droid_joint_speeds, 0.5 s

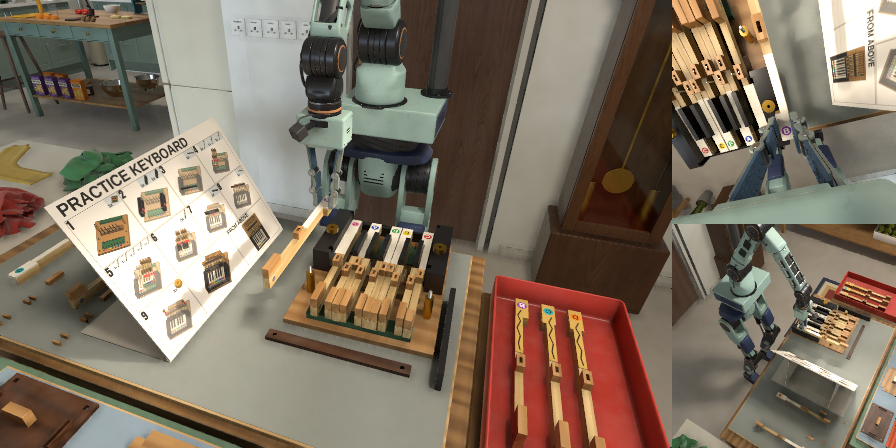R joints 1 23 1 126 -1 30 -1, 414 -6 144, 1 0 -100, 2 -100 0, 21. Torso joints 437. Base. Camera 1150 294 579, -79 -30 -54, -35 94 0

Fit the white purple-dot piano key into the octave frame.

[-0.36, 0.02, 0.03, 0.17, -0.02, -0.19, 0.38, 0.93, 0.000, 0.000, 0.000, 0.000]
